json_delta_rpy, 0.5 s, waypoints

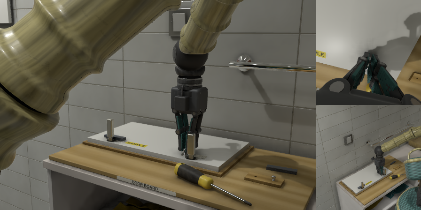R 656 -305 61, 0 0 -100, -9 -100 0, 7. Camera -139 -635 344, 87 46 -21, 47 -88 0

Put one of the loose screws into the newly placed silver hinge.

{"arm": {"position": {"x": 0.7, "y": -3.9, "z": -2.8}, "rotation": {"roll": 0.0, "pitch": -0.3, "yaw": 0.0}, "grip": 0.00}}
